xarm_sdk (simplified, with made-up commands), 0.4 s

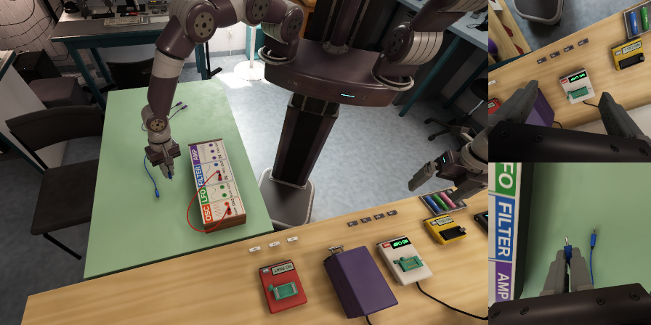R 482 -436 97, 14 2 -99, 83 -55 11, 10. L 391 327 264, 0 0 -100, 0 100 0, 94. Base. Camera 842 -65 765, -59 -16 -79, -32 95 4
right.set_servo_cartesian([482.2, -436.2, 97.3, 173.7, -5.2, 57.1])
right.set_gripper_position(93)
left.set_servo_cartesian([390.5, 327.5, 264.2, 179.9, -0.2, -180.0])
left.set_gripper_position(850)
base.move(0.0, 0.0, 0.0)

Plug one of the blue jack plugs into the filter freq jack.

right.set_servo_cartesian([467.6, -412.3, 160.0, 157.8, 3.8, 69.6])
right.set_gripper_position(3)
left.set_servo_cartesian([390.3, 327.3, 264.4, 180.0, -0.1, -180.0])
